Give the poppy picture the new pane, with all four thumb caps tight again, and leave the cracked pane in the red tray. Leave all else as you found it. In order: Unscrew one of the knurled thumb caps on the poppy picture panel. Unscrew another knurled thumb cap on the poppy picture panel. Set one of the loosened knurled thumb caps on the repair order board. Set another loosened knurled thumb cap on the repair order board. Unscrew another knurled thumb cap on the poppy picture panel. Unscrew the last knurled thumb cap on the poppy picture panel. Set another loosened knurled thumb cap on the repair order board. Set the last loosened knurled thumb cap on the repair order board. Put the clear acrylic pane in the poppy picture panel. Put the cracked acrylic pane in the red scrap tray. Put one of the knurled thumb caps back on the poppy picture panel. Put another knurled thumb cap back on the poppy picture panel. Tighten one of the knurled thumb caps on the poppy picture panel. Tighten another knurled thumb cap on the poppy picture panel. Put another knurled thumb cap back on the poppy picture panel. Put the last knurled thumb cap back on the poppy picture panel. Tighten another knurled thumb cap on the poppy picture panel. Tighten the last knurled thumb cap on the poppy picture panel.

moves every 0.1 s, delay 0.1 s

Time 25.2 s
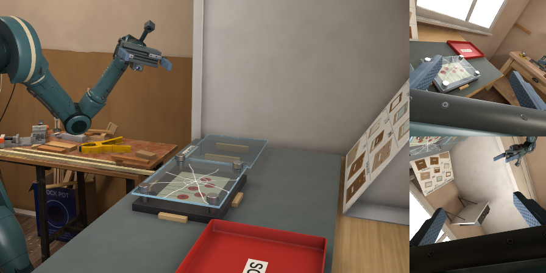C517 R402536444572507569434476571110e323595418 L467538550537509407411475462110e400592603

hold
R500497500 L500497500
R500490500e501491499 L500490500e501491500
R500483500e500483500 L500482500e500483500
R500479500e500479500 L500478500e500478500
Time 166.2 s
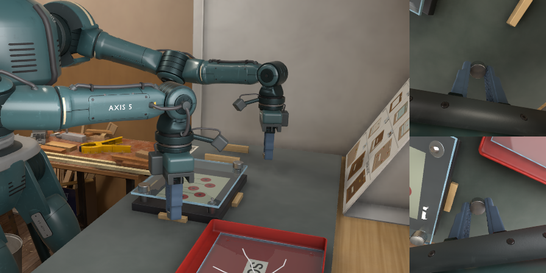C517 R491593443500600500548499412024e424536408 L546593529505600499496501600024e482545572

R506484504500455499500 L487480495493481486500e491515540
R507488505500459499500 L484483493491483484500
R509493507499458499500 L477487490489482483500
R512497509499454498500 L467490487486481483500
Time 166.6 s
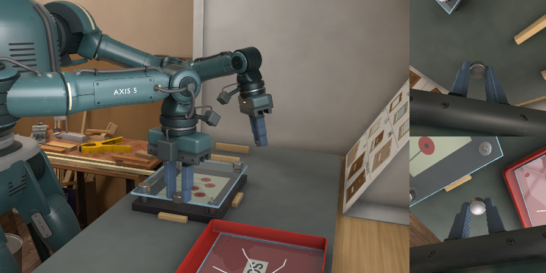C517 R494587445502600499591498459024e427533410 L539585526529595490471519594024e477553589

R515499512499450498500e510495511 L457493485484480486500
R517500513499448499500e513494515 L449496484483480493500
R518500514499446499500e515496518 L443499484486480503500
R518500514499445500500e515497520 L441503485491479514500
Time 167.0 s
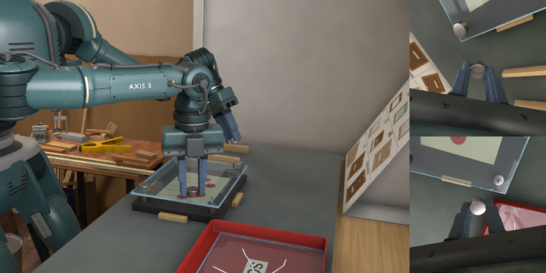C517 R501587450503600500594497535024e433531416 L518583521543588480448543574024e469564597

R516501513499445501500e514497520 L444506486496478521500e502509481
R514502511499446501500 L450510489501478526500e512494482
R511504509500447501500 L458512493505478527500e517483485
R508505506500451501500 L468512496508479524500e516480487
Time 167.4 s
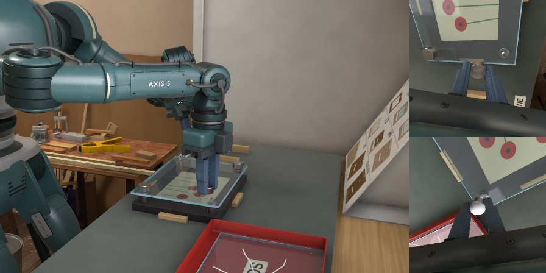C517 R508588455501600500539500592024e438531425 L496587518516598491416519550024e472563590

R505504504500463501500 L479510498507484517500e512484490
R502503502500479500500 L489507499505491509500e507491495
R500502501500491500500 L496504500502497504500e503495498
R500501500
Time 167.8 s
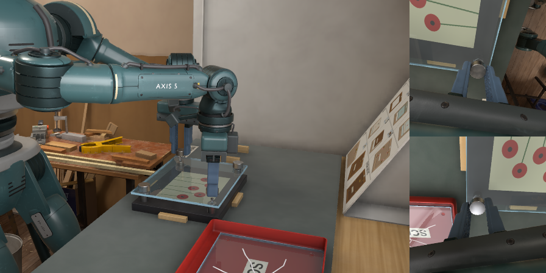C517 R509589456500600500503500600024e440531427 L490590517501600500407500537024e475559588

L500500500
hold
hold
R500501500 L501501501
R501502500 L501502501e502495504
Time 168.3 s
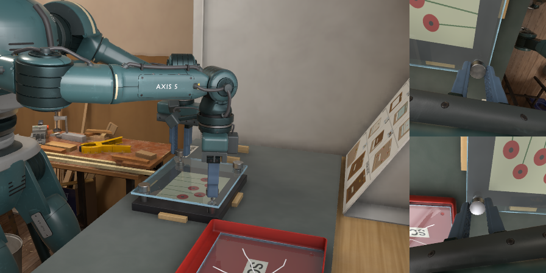C517 R509590456500600500502500600024e440531427 L490591517500600500407500537024e475558588

R501503500 L500504501e503493504
R500504500 L500504500e502494503
R500504500 L500503500e501497502
R500503500 L500503500
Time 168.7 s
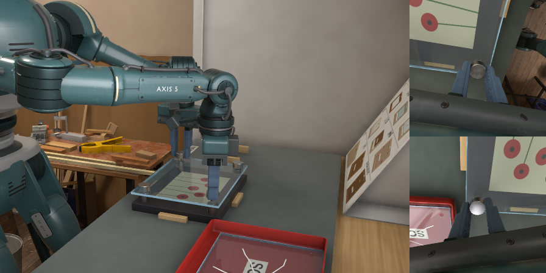C517 R509591456500600500503500600024e440532428 L490592517500600500407500537024e476556589

R500503500
L500502500
R500501500
hold
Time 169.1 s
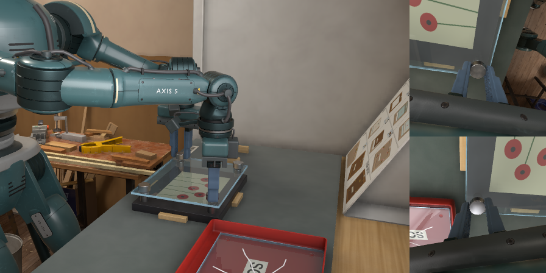C517 R509592456500600500503500600024e440532428 L490593517500600500407500537024e476556590

hold
R500501500500524500500 L501502500500524500500e504489503
R500501500500549500500 L501502500500549501500e507481505
R500501500500559501500 L501502499500558501500
R500501500500559501500 L501502499500559501500
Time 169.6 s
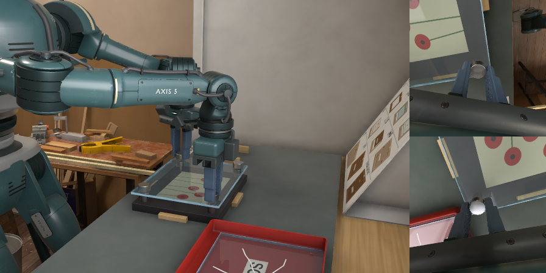C517 R509592456500600500557500582024e440533428 L490593517500600500442500582024e478551591

R500501500499558500500 L501502499500559501500e503491502
R500501500499559501500 L501502499499560501500
R500501500500559501500e500499500 L501502499499559501500
R500501500500559501500 L501502499500559501500
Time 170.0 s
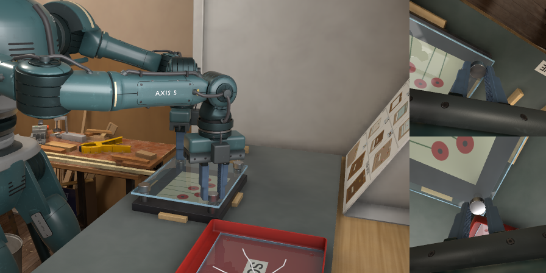C517 R509592456501600500600499508024e440534427 L490593517500600500527500596024e479547591

R500501500499558501500 L501502499500559500500e503491501
R500501501499559501500 L501502499499559500500
R500501501500559501500 L501502499499559501500
R501501501500559501500 L501502499499560501500
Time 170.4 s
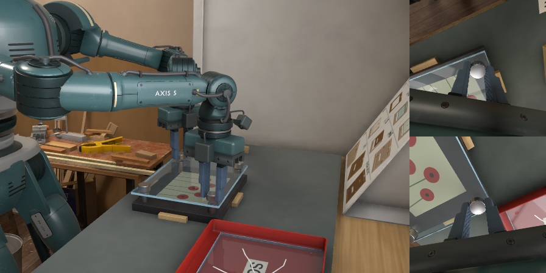C517 R509592456500600500570499428024e439535428 L490593517500600500591500541024e480543592

R501501501500559501500e500500501 L500502499499560500500e501493501
R501501501500559500500 L500502499499559500500
R501501500500559500500 L500502499499559501500
R501501500500559500500 L500502499499559501500
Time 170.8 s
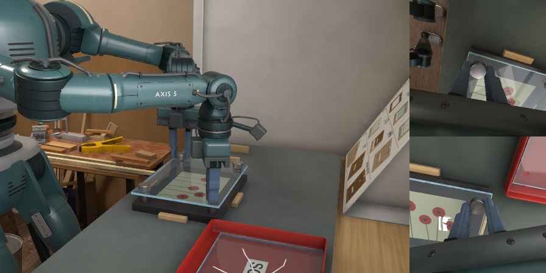C517 R509592456500600500500500400024e440535428 L490593517500600500594500465024e481541592

R501501500500560500500 L500502500500560501500e502492500
R501501500500560501500e501500501 L500502500500560501500
R501501500499559501500 L500502500499560501500
R501501500499559501500 L500502500499560501500
